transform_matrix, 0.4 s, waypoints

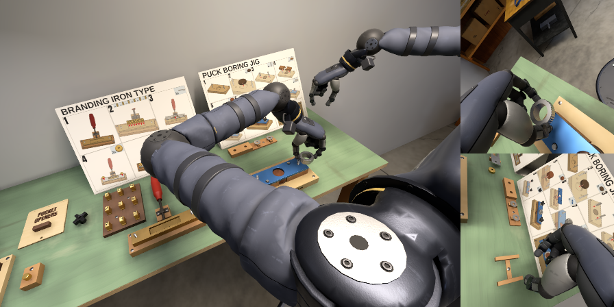R 537 -260 1030, 0 0 -100, 67 75 0, 20, tips 15 23 124, 15 72 125, 6 43 74, -10 40 66, -21 39 60. L 390 -68 982, 1 0 -100, 49 87 1, 23, tips 14 -20 124, 16 -71 125, 7 -44 64, -10 -41 58, -22 -41 52. Base. Camera 45 340 1454, 68 -30 -67, -48 -88 -9
right matrix: -0.746 0.666 0.003 0.537 0.666 0.746 0.004 -0.260 0.001 0.004 -1.000 1.030; gripper: 0.020; thumb: 0.015 0.023 0.124; index: 0.015 0.072 0.125; middle: 0.006 0.043 0.074; ring: -0.010 0.040 0.066; little: -0.021 0.039 0.060
left matrix: -0.873 0.488 0.006 0.390 0.488 0.873 0.004 -0.068 -0.004 0.007 -1.000 0.982; gripper: 0.023; thumb: 0.014 -0.020 0.124; index: 0.016 -0.071 0.125; middle: 0.007 -0.044 0.064; ring: -0.010 -0.041 0.058; little: -0.022 -0.041 0.052
base: 0.000 0.000 0.000

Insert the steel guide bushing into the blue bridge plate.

right matrix: -0.746 0.666 0.003 0.538 0.666 0.746 0.003 -0.260 0.000 0.005 -1.000 1.031; thumb: 0.014 0.023 0.124; ring: -0.010 0.040 0.067; little: -0.020 0.039 0.060
left matrix: -0.954 0.301 0.001 0.414 0.301 0.954 0.004 0.007 0.000 0.004 -1.000 0.983; gripper: 0.008; thumb: 0.018 -0.049 0.116; index: 0.019 -0.044 0.116; middle: 0.007 -0.045 0.062; ring: -0.010 -0.042 0.056; little: -0.021 -0.042 0.051
